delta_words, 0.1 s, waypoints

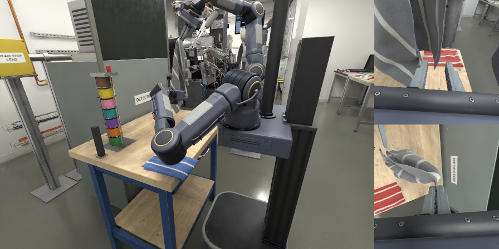R -23 -93 1049, -51 82 25, -74 -57 36, 2. L -31 210 951, 43 27 86, 90 0 -44, 30. Base. Camera 1247, -1 37 93, 100 3 0

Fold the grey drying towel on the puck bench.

R right 0 tipaway 0 close 2 L right 6 down 3 away 12 tipaway 0 B500500500
